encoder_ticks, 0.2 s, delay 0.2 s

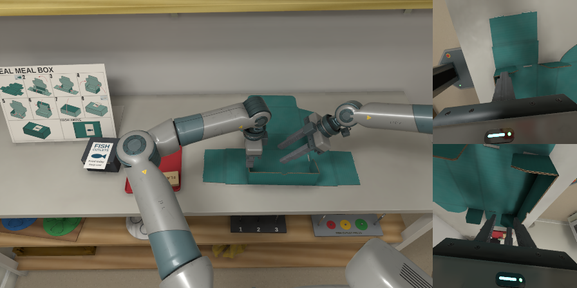R joints 116 30 -122 101 -40 37 -48, 611 0 106, 0 63 -77, -100 0 0, 50. L joints 99 31 -90 104 -81 92 -17, 581 117 86, 0 0 -100, 100 -1 0, 0. Torso joints 610. Base. Camera -7 218 972, 61 1 -80, 0 -100 -1
3368,2384,659,3195,1594,2468,1504,50,3177,2399,1023,3230,1124,3099,1854,0,610,0,0,2048

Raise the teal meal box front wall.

3422,2407,627,3343,1556,2365,1588,50,3173,2400,1020,3233,1119,3096,1854,0,610,0,0,2048
